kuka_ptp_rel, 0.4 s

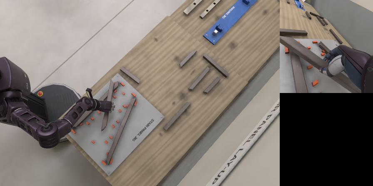R joints -50 135 26 116 -131 42 -63, 526 -232 935, 9 15 -98, 92 -38 3, 20, tips 13 22 104, 18 54 106, 3 54 105, -11 54 102, -23 52 91. Torso joints 632. Base. Camera 623 -559 2347, 7 24 -97, 96 -28 0

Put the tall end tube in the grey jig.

PTP_REL {A1 16.30, A2 -10.29, A3 -18.93, A4 2.79, A5 0.83, A6 -17.30, A7 -23.13}
GRIP(4.7)
